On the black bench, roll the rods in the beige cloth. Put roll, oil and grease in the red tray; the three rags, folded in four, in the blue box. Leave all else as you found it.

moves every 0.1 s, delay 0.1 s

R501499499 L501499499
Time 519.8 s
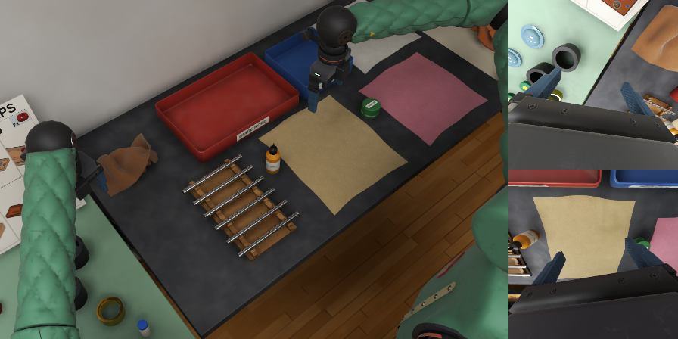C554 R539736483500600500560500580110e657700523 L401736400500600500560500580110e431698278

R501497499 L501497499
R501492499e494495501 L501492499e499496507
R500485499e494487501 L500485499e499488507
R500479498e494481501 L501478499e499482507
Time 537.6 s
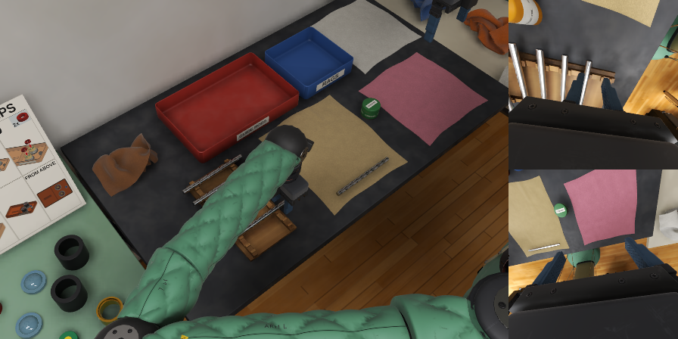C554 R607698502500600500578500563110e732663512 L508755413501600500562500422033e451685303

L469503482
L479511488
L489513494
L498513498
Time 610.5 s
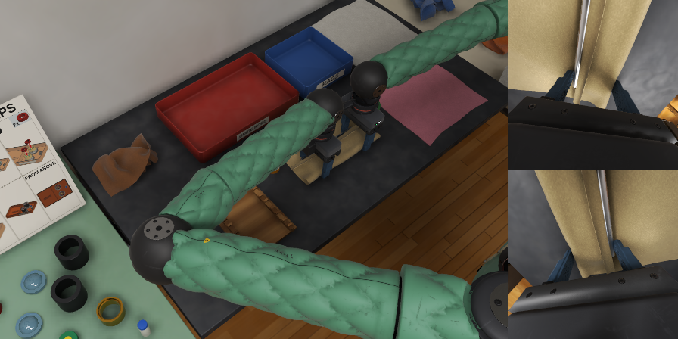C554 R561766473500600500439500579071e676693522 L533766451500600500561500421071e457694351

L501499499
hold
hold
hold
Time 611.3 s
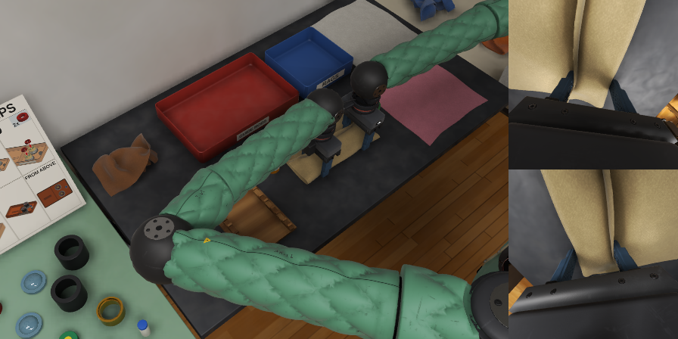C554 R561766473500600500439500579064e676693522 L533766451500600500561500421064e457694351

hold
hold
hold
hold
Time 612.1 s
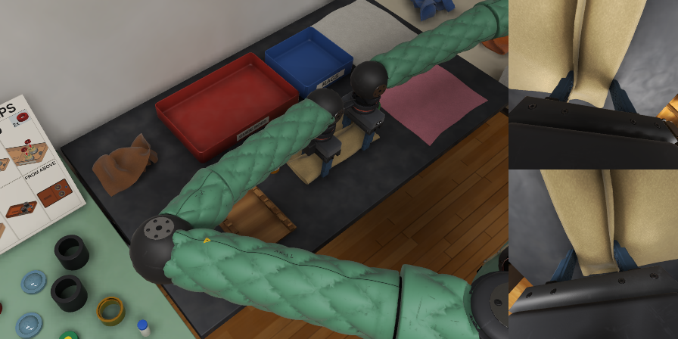C554 R561766473500600500439500579064e676693522 L533766451500600500561500421064e457694351

hold
hold
R503499497500500500490 L503499497500500500488
R504499495500500500490 L504499495
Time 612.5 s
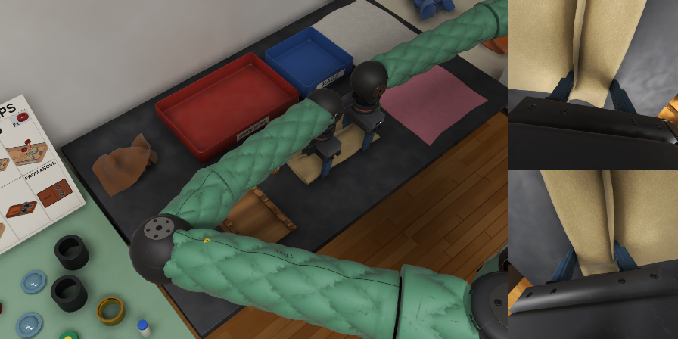C554 R562766473500600500439500579064e676693522 L533766451500600500561500421064e457694351

R503499495500500500490 L503499496
R501499497500500500490
R501499499500499500490
R500499499500499500490
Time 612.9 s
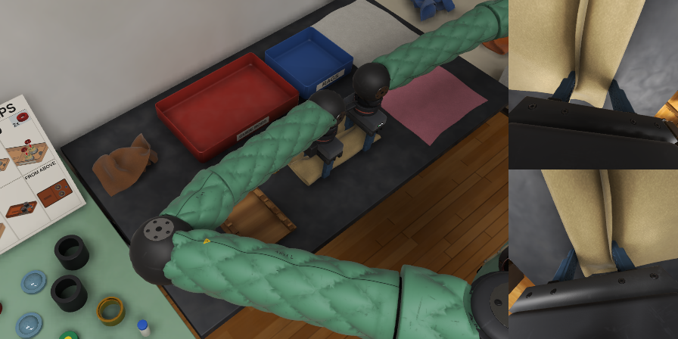C554 R562766472500600500439500579059e677694522 L534766450500600500561500421060e457694351

L501499499500500500490
hold
hold
R502499497 L502499497
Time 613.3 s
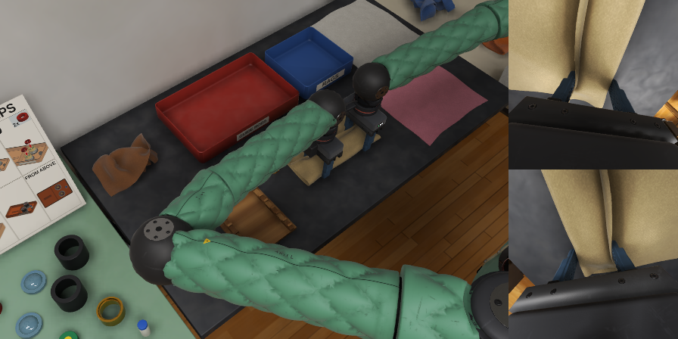C554 R562766472500600500439500579059e676694522 L534766450500600500561500421059e457694351

R504499495 L504499495
R504499495
hold
L501499499
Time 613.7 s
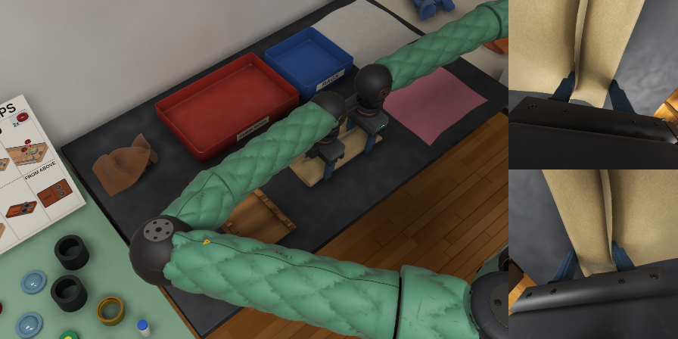C554 R563766471500600500439500579059e677694522 L535766449500600500561500421059e457694351

hold
hold
hold
hold
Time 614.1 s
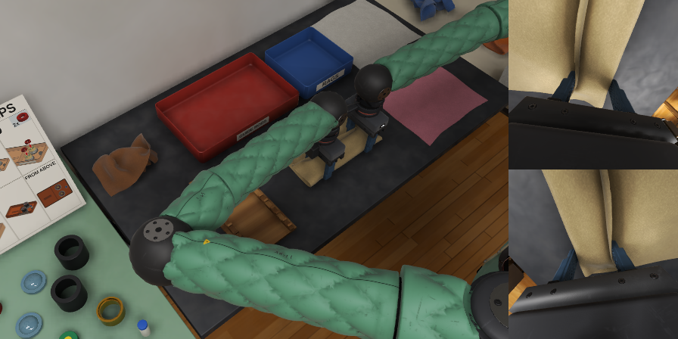C554 R563766471500600500439500579059e677694522 L535766449500600500561500421059e457694351

hold
hold
hold
hold
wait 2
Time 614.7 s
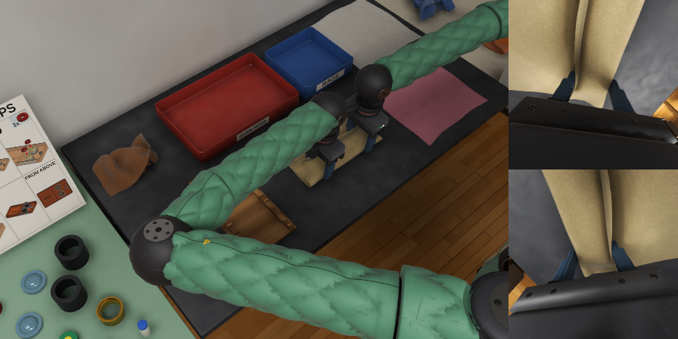C554 R563766471500600500439500579059e677694522 L535766449500600500561500421059e457694351

hold
hold
hold
hold
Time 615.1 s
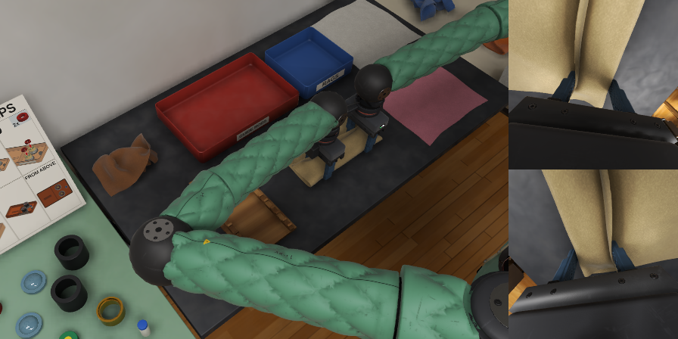C554 R563766471500600500439500579059e677694522 L535766449500600500561500421059e457694351

hold
hold
hold
hold
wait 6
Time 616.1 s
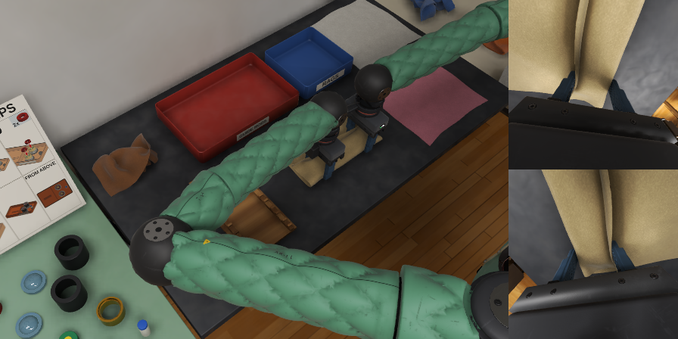C554 R563766471500600500439500579059e677694522 L535766449500600500561500421060e457694351

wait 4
L501500499
R500500499
hold
hold
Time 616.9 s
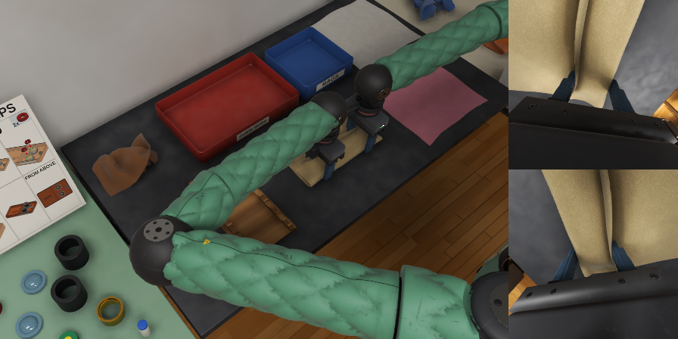C554 R563767471500600500439500579059e677694522 L535766449500600500561500421059e457694351

hold
hold
R500499499500500500510 L500499500500500500510
R499499500500500500507 L499499501500500500507
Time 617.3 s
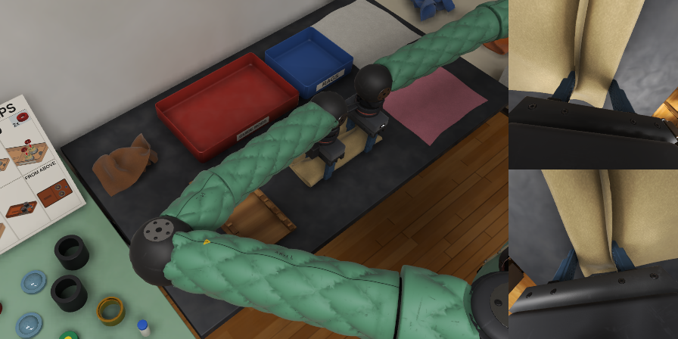C554 R563767471500600500439500579059e677694522 L535767449500600500561500421059e457694351

hold
R500498500
hold
L501498499
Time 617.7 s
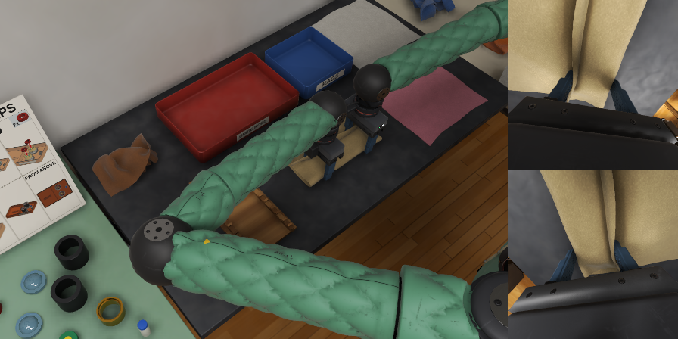C554 R563767471500600500439500579066e677694522 L534767449500600500561500421066e457694351

hold
hold
hold
R501498499 L500497499
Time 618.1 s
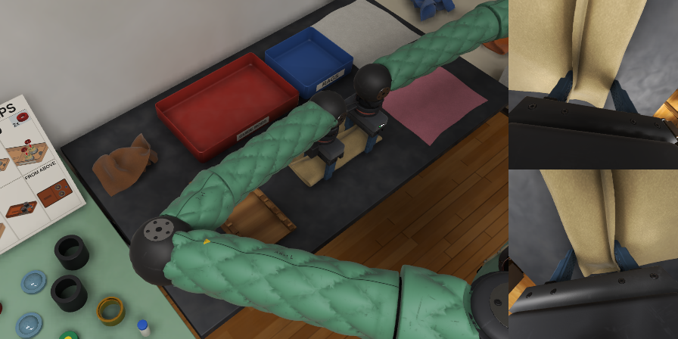C554 R563766471500600500439500579066e677694522 L534767449500600500561500421067e457694351

R501497499 L500496499
R500497499 L501497499
hold
hold
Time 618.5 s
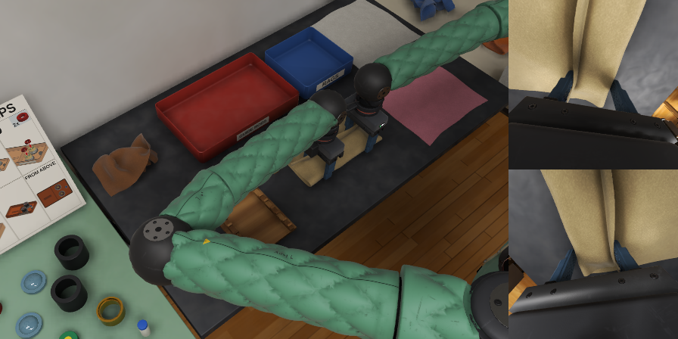C554 R563766471500600500439500579066e677694522 L534766449500600500561500421067e457694351

L500499499500500500497
R501498499500500500511 L500499499500500500511
R500498500 L500499500
R499499501 L500499501
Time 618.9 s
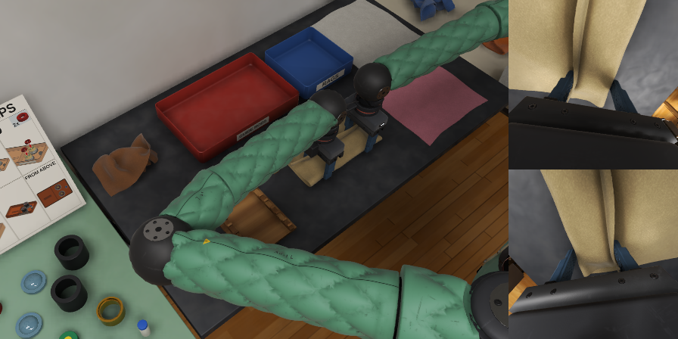C554 R563766471500600500439500579066e677694522 L534766449500600500561500421064e457694351

R499499501 L499499501
R499499501e496499500 L499499501
hold
hold
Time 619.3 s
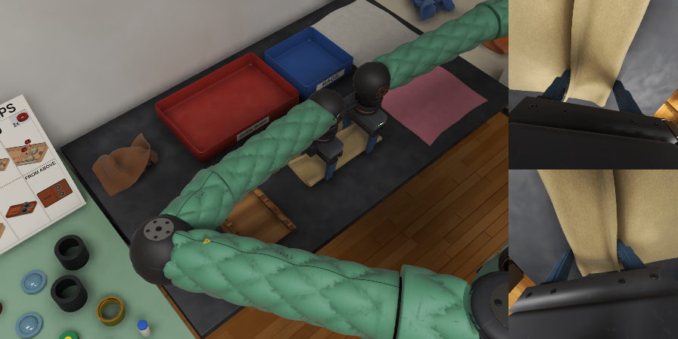C554 R562766472500600500439500579077e676693522 L534766450500600500561500421078e457694351

hold
hold
R501497499 L500497499
R501496499500500500504 L500496499500500500503
